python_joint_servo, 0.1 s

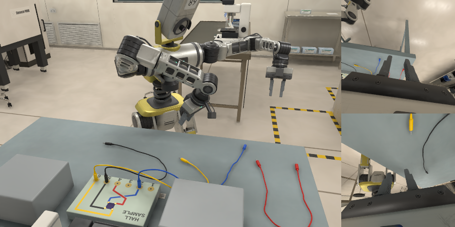R joints 120 13 -127 91 -40 89 33, 360 -95 145, -46 -19 -87, 38 -92 0, 34. L joints 80 96 -70 116 -75 75 155, 375 376 164, 30 -30 -91, 71 71 0, 34. Torso joints 390. Base. Camera 1210 -574 684, -80 39 -46, 45 89 -2
right.servo_j([2.097, 0.234, -2.214, 1.584, -0.696, 1.556, 0.580])
right.gripper.move(0.034)
left.servo_j([1.391, 1.670, -1.227, 2.027, -1.306, 1.316, 2.713])
left.gripper.move(0.034)
torso.move(0.390)
base.move(0.000, 0.000, 0.000)

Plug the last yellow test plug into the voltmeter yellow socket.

right.servo_j([2.084, 0.231, -2.219, 1.558, -0.704, 1.563, 0.564])
